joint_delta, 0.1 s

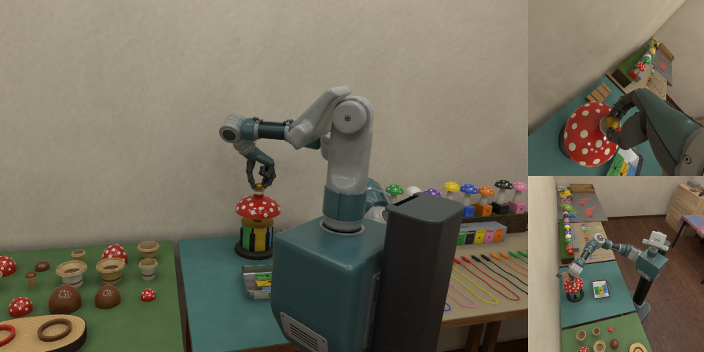R joints 122 35 -121 70 90 -114 130, 590 -321 241, 0 0 -100, -32 -95 0, 22, tips 14 26 124, 24 63 125, 6 63 125, -10 43 56, -22 42 51. Torso joints 593. Base. Camera -314 581 653, 67 -68 -29, -70 -71 5

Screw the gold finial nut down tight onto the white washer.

R499499501494503496501501t501499500i500501500m500501500r500500500l500500500 B500500500
